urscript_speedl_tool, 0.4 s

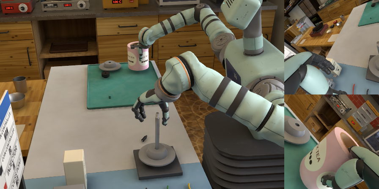R -20 681 1736, -4 99 13, -22 -14 97, 14, tips 14 28 104, 17 55 104, 3 56 105. L 24 473 766, 9 98 15, 89 -1 -46, 50, tips 13 -8 105, 18 -71 105, 4 -70 105. Base. Camera 776, -1 46 89, 100 1 0

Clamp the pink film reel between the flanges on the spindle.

speedl(in_tool([0.028, -0.066, -0.150, -0.01, 0.03, -0.26]), a=5) # right
rq_move(255) # right
set_thumb([-0.002, -0.006, 0.005]) # right
set_index([0.000, 0.006, 0.003]) # right
set_middle([0.002, 0.003, 0.000]) # right
speedl(in_tool([0.000, 0.001, 0.000, 0.00, 0.00, 0.00]), a=5) # left
rq_move(96) # left
set_thumb([0.000, 0.000, 0.000]) # left
set_index([0.000, 0.000, 0.000]) # left
set_middle([0.000, 0.000, 0.000]) # left
set_base([0.000, 0.000, 0.000])
